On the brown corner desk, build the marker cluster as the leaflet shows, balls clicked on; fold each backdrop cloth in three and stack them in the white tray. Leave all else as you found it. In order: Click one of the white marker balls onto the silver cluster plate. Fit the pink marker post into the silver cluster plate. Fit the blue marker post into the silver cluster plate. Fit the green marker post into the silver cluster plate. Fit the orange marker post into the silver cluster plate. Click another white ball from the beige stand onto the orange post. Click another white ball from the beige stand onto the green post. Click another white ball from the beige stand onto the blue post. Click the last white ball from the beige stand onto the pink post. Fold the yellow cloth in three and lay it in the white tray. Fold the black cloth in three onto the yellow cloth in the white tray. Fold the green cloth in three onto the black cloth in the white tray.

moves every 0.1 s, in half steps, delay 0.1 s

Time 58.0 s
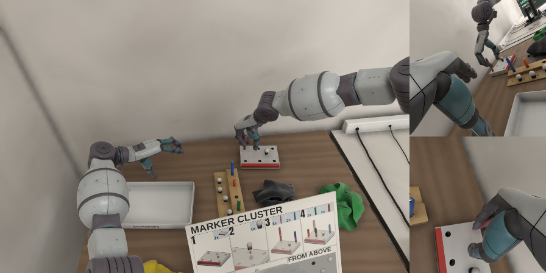C541 R536711475519598498430515570032t522531653i530583655m506583654e623596398 L454700444543586526426550454119t521514652i530370654m506370654e442661316

R497498498m503496498
R496498495i495503500m503497499
R496498495
hold
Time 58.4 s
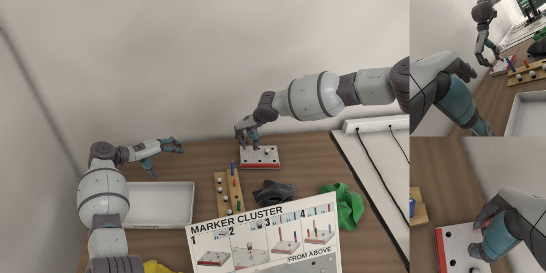C541 R535711474519598498430515570033t522531653i530585655m506584654e623596398 L454700444543587526426550454119t521514652i530370654m506370654e442661316

Rm503497499e495492501
hold
hold
R497496498i496502500
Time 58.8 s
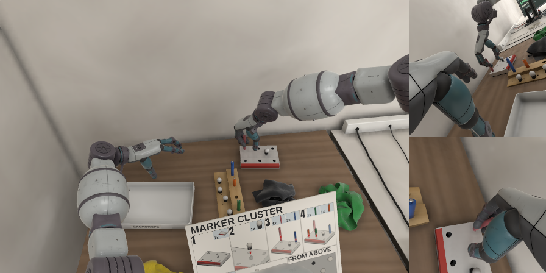C541 R535710474519598498430515570034t522531653i530585655m506585654e622595398 L454700444543587526426550454119t521514652i530370654m506370654e442661316

R497494498m503497499
hold
hold
R499498497
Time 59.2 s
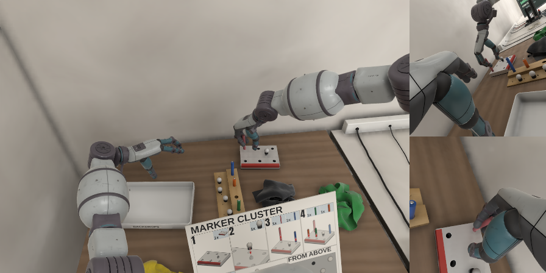C541 R535710474519598499430515570034t522531653i530586655m506585654e622595398 L454700444543586526426550454119t521514652i530370654m506370654e442661316

Ri496501499m503497500
Ri496500499
R500500500m503498500
R501496498
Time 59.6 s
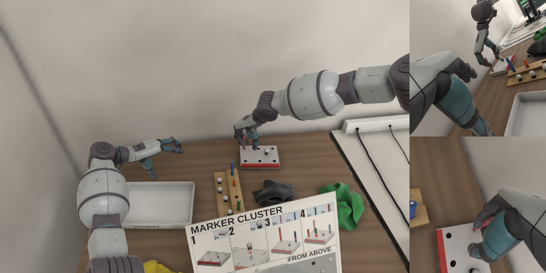C541 R535710474519598499430515570034t522531653i530586654m506585654e622595398 L454700444543587526426550454119t521514652i530370654m506370654e442661316

R499494497
hold
Ri496499500
R500498500
Ri497499500
Rm502499500
